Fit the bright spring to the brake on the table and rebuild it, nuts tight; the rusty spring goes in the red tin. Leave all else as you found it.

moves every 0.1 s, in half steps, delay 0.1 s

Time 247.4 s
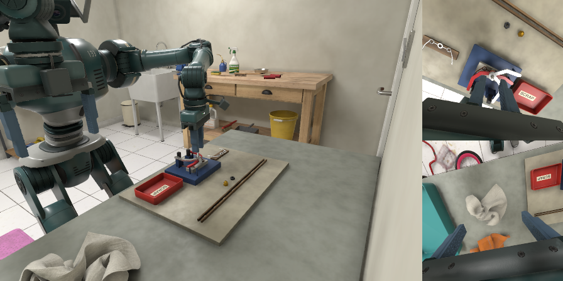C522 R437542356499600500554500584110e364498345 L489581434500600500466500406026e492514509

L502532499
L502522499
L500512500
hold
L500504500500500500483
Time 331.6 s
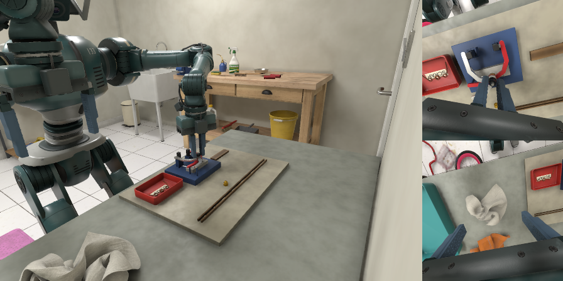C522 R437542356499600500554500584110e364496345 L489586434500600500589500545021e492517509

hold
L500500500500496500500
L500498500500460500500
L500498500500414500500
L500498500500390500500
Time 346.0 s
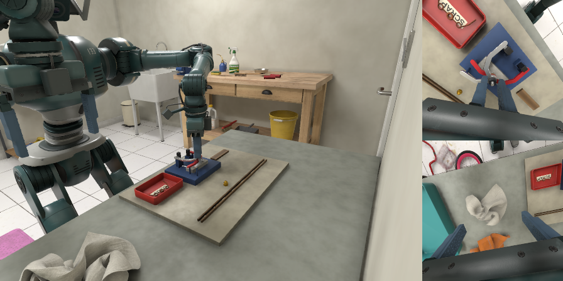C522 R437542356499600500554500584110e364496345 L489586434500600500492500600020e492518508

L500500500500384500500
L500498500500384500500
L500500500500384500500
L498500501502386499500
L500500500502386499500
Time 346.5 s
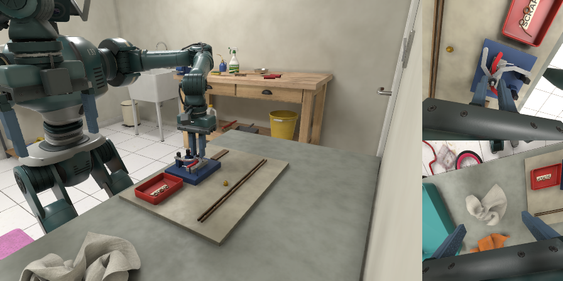C522 R437542356500600500554500584110e364496345 L489586434500600500408500538020e492517509

L500500500499384498500
L500500500499384498500
L500500500500384500500e500492500
L502500499500384500500
L502500499500384500500
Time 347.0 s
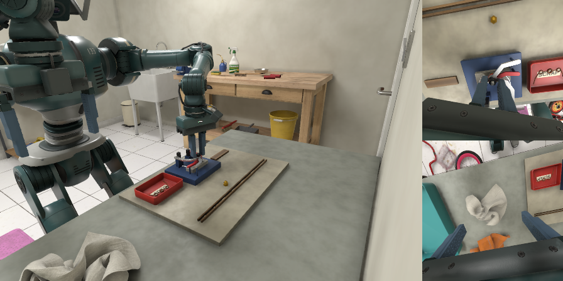C522 R437542356499600500554500584110e364496345 L489586434500600500424500435020e492517509

L500502500500386500500
L500500500502386499500
L500500500502384499500e499492496
L500500500500384500500
L500498500500384500500
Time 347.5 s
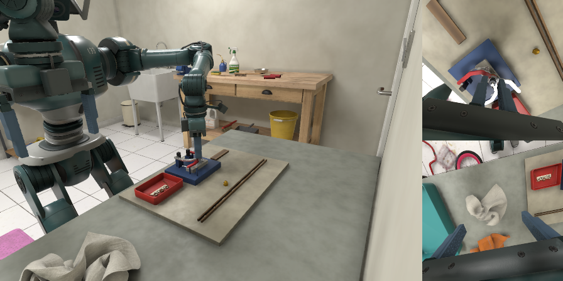C522 R437542356499600500554500584110e364496345 L489586434500600500522500402020e492516508

L500500500500384500500
L500500500500404500487
L500500500500448500500
hold
hold
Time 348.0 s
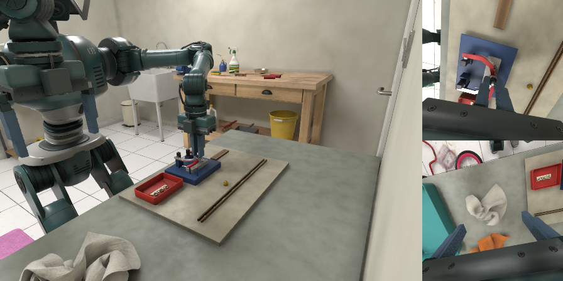C522 R437542356499600500554500584110e364496345 L489586434500600500584500446013e492516508

L500500500500518500500
L500500500500562500500
L500500500500600500500
L500500500500614500500e500498500
L500500500500616500500
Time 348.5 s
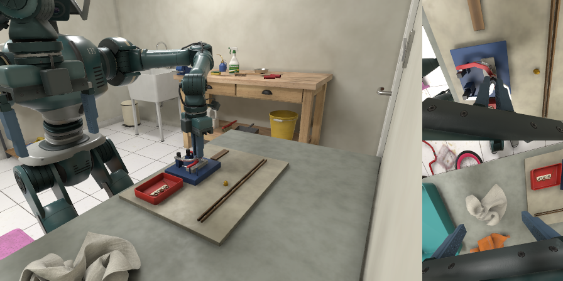C522 R437542356499600500554500584110e364496345 L489586434500600500545500411012e492516508

L500500500500616500500
L500500500500602500500
L500500500500574500500
L500500500500550500500
L500500500500540500500
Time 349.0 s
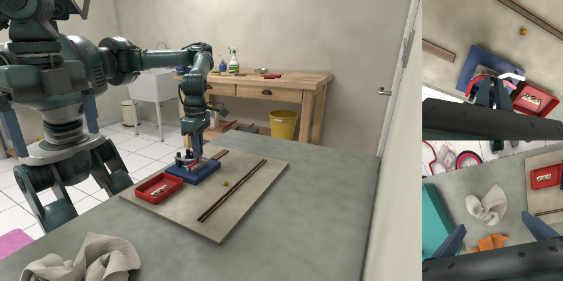C522 R437542356499600500554500584110e364496345 L489586434500600500459500409012e492517508

L500500500501538502500
L498500501501538502500e500494503
L498500501498548501500
L498500501498578501500
L498500501500604500500
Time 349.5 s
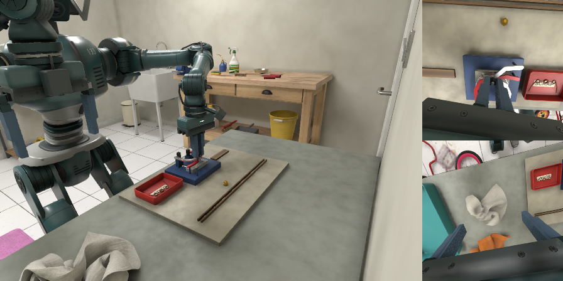C522 R437542355499600500554500584110e364496345 L489586434500600500424500434012e492516508

L498500501501614502500
L498500501501616502500e500500500
L498500501501616502500
L498500501500616500500
L498502501500616500500
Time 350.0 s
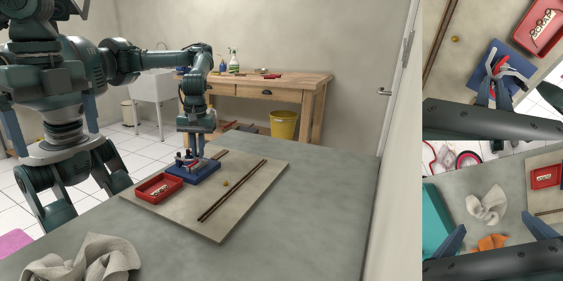C522 R438542356499600500554500584110e364496345 L489586434500600500406500535012e492517508

L498502501501614502500e500500500
L498500501501614502500
L501500502501616502500
L501500502501616502500
L501500502501616502500e500500500
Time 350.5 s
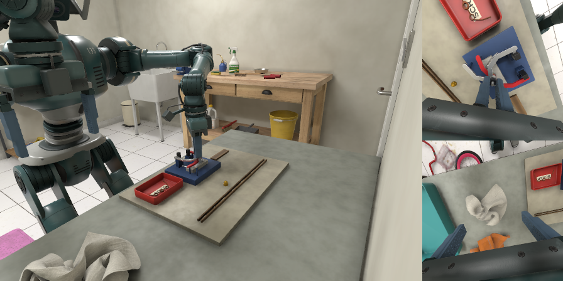C522 R437542356499600500554500584110e364496345 L489586434500600500488500599012e492518509

Re502506499 L500502500501616502500
L500502500500614500500
L500500500500614500500e500496503
L500500500501598502500
L500500500501554502500
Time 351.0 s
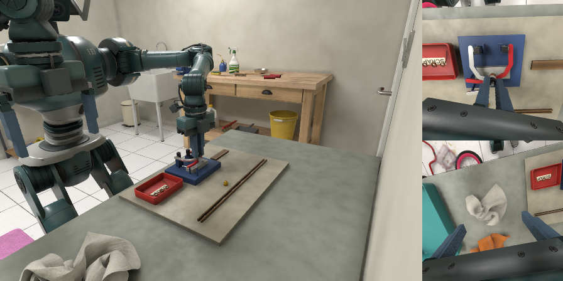C522 R437542356500600500554500584110e364497345 L489586434500600500581500558012e492518509

L500500500500516500500
hold
hold
L500500500500500500510
L500500500500500500508
hold
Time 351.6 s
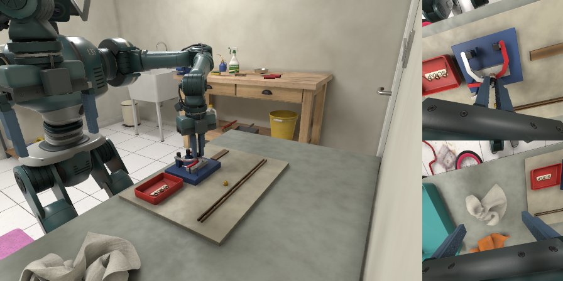C522 R437542356499600500554500584110e364497345 L489586434500600500589500545013e492518509

hold
L500500500500482500500
L500500500500436500500
L500500500500400500500
L500500500499388498500
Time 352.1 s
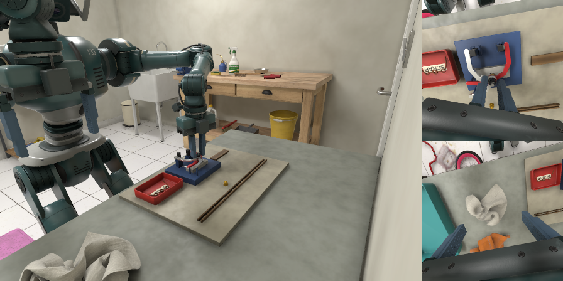C522 R437542356499600500554500584110e364497345 L489586434500600500577500563020e492518509

L500500500499384498500e500494500
L500500500500384500500
L500500500500384500500
L500502500500384500500
L500500500500386500500
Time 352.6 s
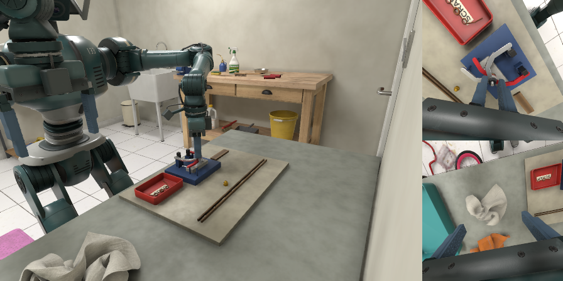C522 R437542356499600500554500584110e364496345 L489586434500600500480500598020e492517509

L500500500502386499500e499494496
L500500500502384499500
L500500500500384500500
L500500500500384500500
L500500500500384500500
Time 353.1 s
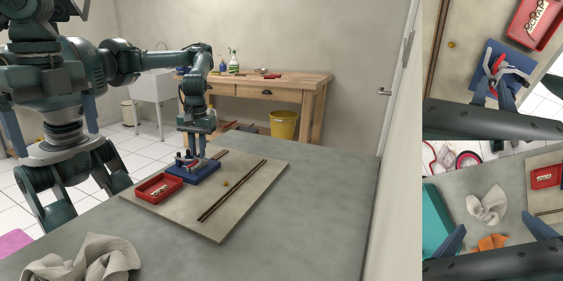C522 R437542355499600500554500584110e364497345 L489586434500600500404500528020e492517508

L500500500499384498500
L500500500500386497500e500494500
L500500500502386499500
L502500499500384500500
L500500500500384500500e500498500
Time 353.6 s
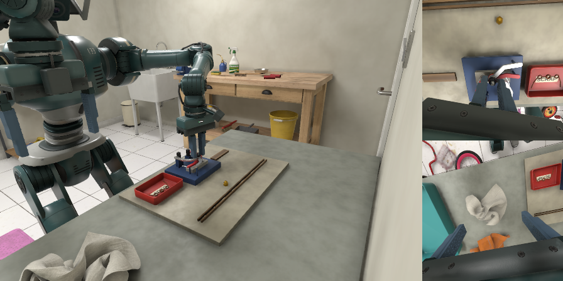C522 R437542356500600500554500584110e364496345 L489586434500600500431500428020e492517508

L500500500500384500500
L500500500500384500500
L500500500502386499500e499494496
L500500500502386499500
L500498500499384498500
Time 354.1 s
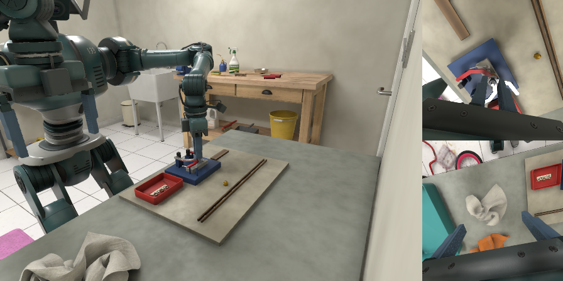C522 R437542356499600500554500584110e364496345 L489586434500600500522500402020e492516508

L500500500499402498487
L500500500500448500500
hold
L500500500500498500500
L500500500500516500500
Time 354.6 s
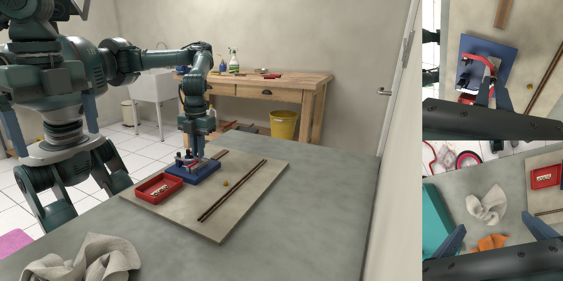C522 R437542356499600500554500584110e364497345 L489586434500600500584500446012e492516508

L500500500500560500500
L500500500500596500500
L500500500501608502500e500498500
L500500500501610502500
L500500500500610500500
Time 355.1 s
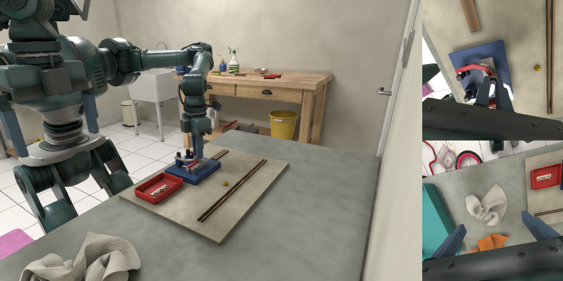C522 R437542356499600500554500584110e364496345 L489586434500600500547500412012e492516508

L500500500498610501500
L500500500498610501500
L500500500500610500500e500498500
L500500500500610500500
L500500500500610500500
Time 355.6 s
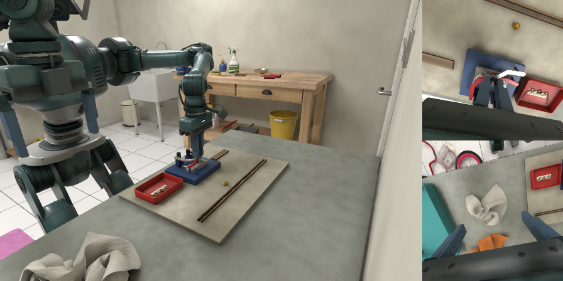C522 R437542356499600500554500584110e364496345 L489586434500600500439500420012e492517508

L498500501500610500500
L498500501501610502500
L498500501501608502500e500496503
L498500501501608502500
L498500501501610502500
